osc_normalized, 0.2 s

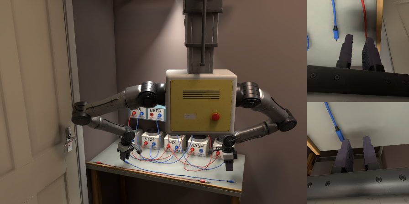R 201 -210 70, -3 -13 -99, 98 -22 0, 21. L 304 409 71, 13 16 -98, -77 64 0, 21. Base. Camera -1231 137 838, 96 6 -26, 6 -100 -1

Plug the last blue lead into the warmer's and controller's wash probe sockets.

[-0.057, 0.010, -0.051, 0.000, 0.000, 0.000, 0.56, 0.070, -0.008, -0.044, 0.000, 0.000, 0.000, 0.56, 0.000, 0.000, 0.000]
